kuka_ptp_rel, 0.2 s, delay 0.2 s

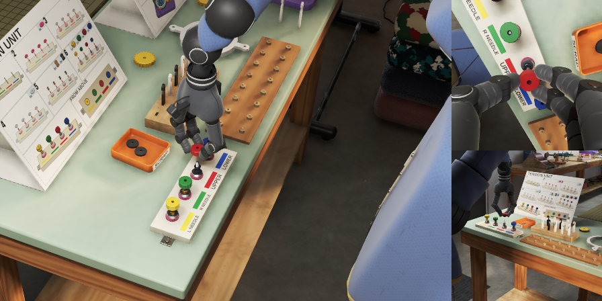R joints 139 5 -123 119 -43 31 -143, 565 110 966, -1 0 -100, 97 -24 -1, 15, tips 0 -19 176, 15 19 178, -15 17 178. Torso joints 544. Base. Camera -86 1071 2071, 38 -62 -69, -82 -56 6

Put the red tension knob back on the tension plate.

PTP_REL {A1 -0.11, A2 -0.01, A3 -0.01, A4 0.14, A5 0.02, A6 -0.21, A7 0.10}
GRIP(0.4)
